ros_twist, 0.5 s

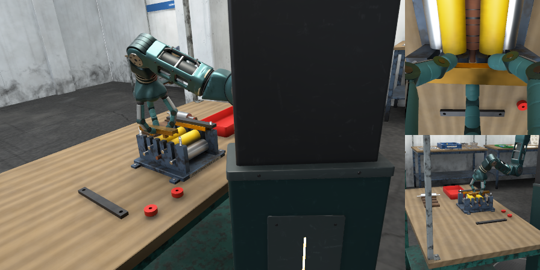R 233 334 138, 8 -5 -100, -90 -44 -5, 38, tips 0 -30 153, 27 15 151, -17 10 149. Base. Camera -551 96 411, 92 13 -36, 10 -99 -9

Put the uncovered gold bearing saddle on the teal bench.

twist: {linear: {x: -0.048, y: 0.011, z: 0.025}, angular: {x: 0.01, y: 0.00, z: 0.16}}
gripper: {position: 0.022}
thumb: {thumb_x: 0.000, thumb_y: 0.000, thumb_z: 0.000}
index: {index_x: -0.002, index_y: 0.000, index_z: 0.001}
middle: {middle_x: 0.000, middle_y: 0.000, middle_z: 0.000}
cmd_vel: {linear: {x: 0.000, y: 0.000}, angular: {z: 0.000}}
